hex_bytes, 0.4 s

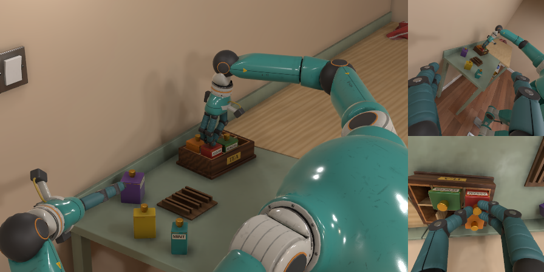R 32 815 1749, -14 99 9, -58 -1 -81, 8, tips 0 -13 145, 12 11 146, -12 11 146. L -214 617 1061, 19 27 94, 92 -38 -8, 126, tips 0 75 145, 12 -74 147, -12 -74 147. Base. Camera 918, 0 42 91, 100 -1 0

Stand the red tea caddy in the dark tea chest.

8087FD836800800800FFF8007D581380082780D800822810800800800800800800000800800800800800800800800800800800800
